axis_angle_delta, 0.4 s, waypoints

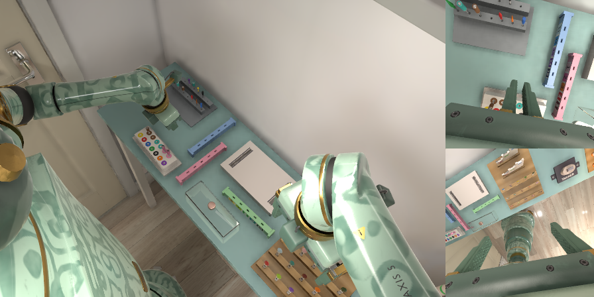R 398 -107 367, 0 0 -100, 0 -100 0, 110. L 369 388 78, 22 4 -97, 20 -98 1, 11. Base. Camera 211 -182 932, 25 43 -87, 88 -48 1

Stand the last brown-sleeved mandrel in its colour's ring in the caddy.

right position: 0.0 0.0 0.0
left position: 8.9 12.3 -0.5; rotation: 0.06 0.42 0.90 2.0
base: 0.0 0.0 0.0
